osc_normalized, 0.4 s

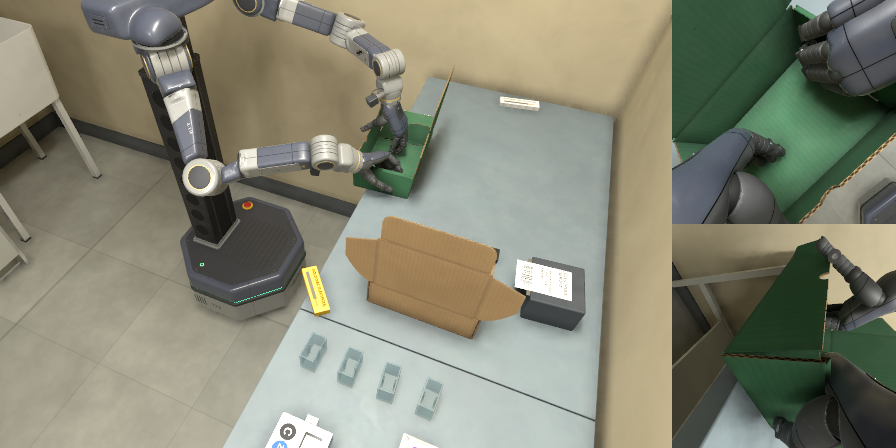R 648 -120 907, 70 -1 -72, 5 100 3, 6, tips 11 38 122, 21 59 123, 4 59 124, -13 60 121, -28 60 110. L 561 34 922, -49 5 -87, -86 10 49, 95, tips 15 9 124, 21 -100 126, 4 -100 125, -13 -103 121, -28 -102 104. Base. Camera 880 -1022 1783, -26 61 -74, 92 40 0

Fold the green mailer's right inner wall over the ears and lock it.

[-0.004, 0.001, 0.003, 0.000, 0.000, 0.000, 1.00, 0.000, 0.000, 0.000, 0.000, 0.000, 0.000, 0.000, 0.000, 0.000, 0.000, 0.000, 0.000, 0.000, 0.000, 0.000, 0.028, -0.003, -0.020, 0.000, 0.000, 0.000, 0.34, 0.011, -0.271, -0.001, -0.008, 0.139, 0.020, 0.000, 0.073, 0.002, 0.000, 0.027, 0.000, 0.001, 0.024, 0.012, 0.000, 0.000, 0.000]
